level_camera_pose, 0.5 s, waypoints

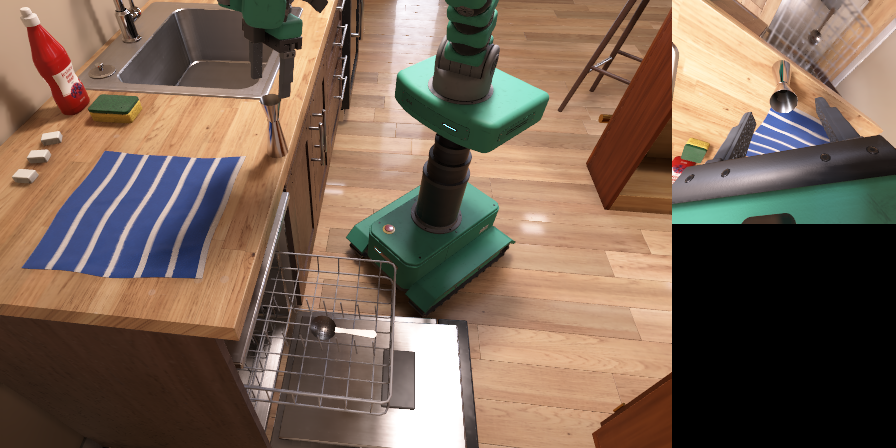R -125 408 712, -14 98 -11, 65 1 -76, 78. Camera 1477, -1 75 66, 100 1 0
R469602428486598489565501424078

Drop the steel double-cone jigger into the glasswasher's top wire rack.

R467617426486598489565501424062
